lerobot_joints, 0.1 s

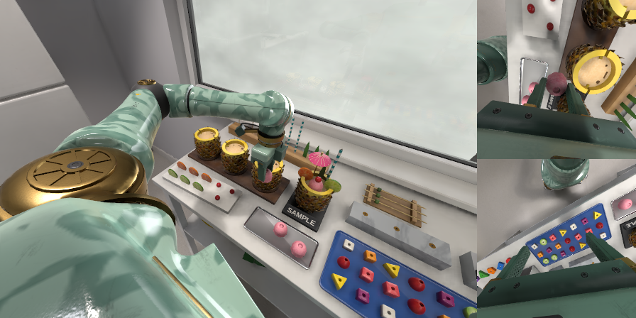R joints 108 45 -94 124 -114 108 -136, 375 -165 251, 0 1 -100, 0 100 1, 110. L joints 83 67 -82 116 117 -106 8, 415 318 157, 1 -1 -100, 96 27 1, 39. Torso joints 366. Base. Head 52 42. Camera 108 65 569, 46 58 -68, 78 -62 0
{"right_j1.pos": 108.4, "right_j2.pos": 45.4, "right_j3.pos": -93.6, "right_j4.pos": 124.4, "right_j5.pos": -114.1, "right_j6.pos": 108.1, "right_j7.pos": -135.9, "right_grip.pos": 100, "left_j1.pos": 82.8, "left_j2.pos": 66.9, "left_j3.pos": -82.3, "left_j4.pos": 115.9, "left_j5.pos": 117.4, "left_j6.pos": -106.3, "left_j7.pos": 8.1, "left_grip.pos": 35, "t1.pos": 365.9, "forward.pos": 0.0, "left.pos": 0.0, "turn_left.pos": 0.0, "pan.pos": 51.6, "tilt.pos": 42.4}

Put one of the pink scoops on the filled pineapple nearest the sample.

{"right_j1.pos": 108.4, "right_j2.pos": 45.4, "right_j3.pos": -93.6, "right_j4.pos": 124.4, "right_j5.pos": -114.1, "right_j6.pos": 108.1, "right_j7.pos": -135.9, "right_grip.pos": 100, "left_j1.pos": 83.3, "left_j2.pos": 65.3, "left_j3.pos": -80.8, "left_j4.pos": 106.1, "left_j5.pos": 118.8, "left_j6.pos": -107.8, "left_j7.pos": 0.5, "left_grip.pos": 33, "t1.pos": 365.9, "forward.pos": 0.0, "left.pos": 0.0, "turn_left.pos": 0.0, "pan.pos": 51.5, "tilt.pos": 42.5}
